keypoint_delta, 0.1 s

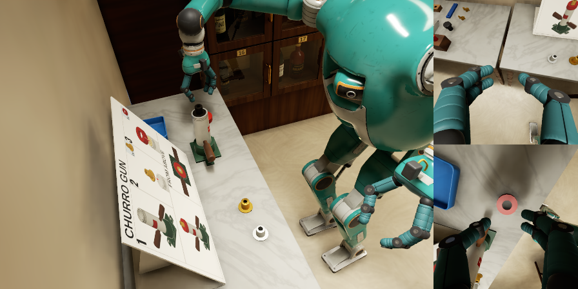R -106 600 875, -1 100 -1, 75 1 66, 49, tips 0 -33 146, 12 33 147, -12 33 147. L 242 530 316, -60 72 -34, -42 8 90, 40, tips 0 29 146, 12 -28 147, -12 -28 147. Base. Camera 711, -6 69 72, 100 9 0

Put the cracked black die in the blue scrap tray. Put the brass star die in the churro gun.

R502476505489498509504502464t500503499i500498500m500497500 L500500500498500504502500496t500500499i500500500m500500500
